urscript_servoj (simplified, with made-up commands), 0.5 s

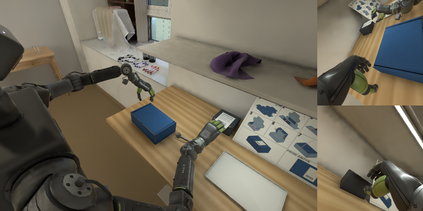R joints 36 26 -48 71 -75 -40 116, 703 -226 946, 90 -10 -43, 43 -4 90, 28, tips 15 25 124, 21 68 125, 4 68 126, -12 69 122, -28 71 109. L joints 65 43 -58 78 84 -64 -25, 589 211 964, 1 -1 -100, -64 77 -1, 56, tips 15 -13 125, 21 -90 125, 4 -78 126, -13 -78 121, -28 -78 109. Torso joints 457. Base. Camera 102 -405 1518, 55 56 -61, 72 -70 1
right: servoj([0.6252, 0.4604, -0.8421, 1.2416, -1.3035, -0.7036, 2.0223])
right: rq_move(181)
right: set_thumb([0.015, 0.025, 0.124])
right: set_index([0.021, 0.068, 0.125])
right: set_middle([0.004, 0.068, 0.126])
right: set_ring([-0.012, 0.069, 0.122])
right: set_little([-0.028, 0.071, 0.109])
left: servoj([1.1302, 0.7557, -1.0187, 1.3648, 1.4708, -1.1190, -0.4303])
left: rq_move(107)
left: set_thumb([0.015, -0.013, 0.125])
left: set_index([0.021, -0.090, 0.125])
left: set_middle([0.004, -0.078, 0.126])
left: set_ring([-0.013, -0.078, 0.121])
left: set_little([-0.028, -0.078, 0.109])
set_torso([0.457])
set_base([0.000, 0.000, 0.0000])

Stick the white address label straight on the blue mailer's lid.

right: servoj([0.6266, 0.4593, -0.8428, 1.2373, -1.3053, -0.7026, 2.0255])
right: rq_move(180)
right: set_middle([0.004, 0.069, 0.126])
left: servoj([1.0081, 0.9856, -0.8479, 1.6072, 1.7591, -1.1377, -0.6744])
left: rq_move(184)
left: set_thumb([0.015, -0.033, 0.124])
left: set_index([0.021, -0.091, 0.125])
left: set_middle([0.004, -0.057, 0.125])
left: set_ring([-0.013, -0.058, 0.121])
left: set_little([-0.028, -0.062, 0.110])
set_base([0.000, 0.000, -0.0001])
